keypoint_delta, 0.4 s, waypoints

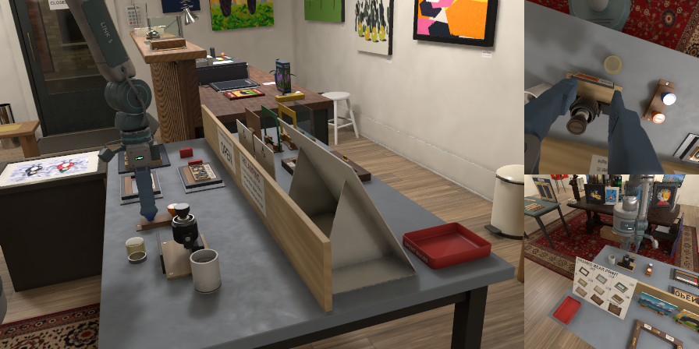R -296 419 969, 0 100 0, -28 0 96, 53. Base. Camera 559, -3 36 93, 100 7 0

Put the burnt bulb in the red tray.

R567466499501500499501501499 B500500500
